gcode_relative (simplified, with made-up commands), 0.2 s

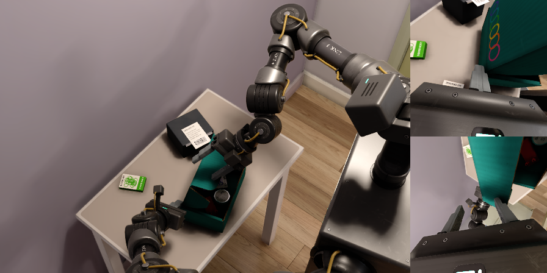R 481 -67 251, 60 48 -64, -70 -6 -71, 70. L 550 -14 69, -3 -77 -64, -100 -2 7, 0. Base. Camera 125 661 1558, 25 -51 -82, -90 -43 -1

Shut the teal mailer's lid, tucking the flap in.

T1 G91 G1 X-15.7 Y-1.6 Z-22.8 A0.1 B2.1 C-0.1 S70.0
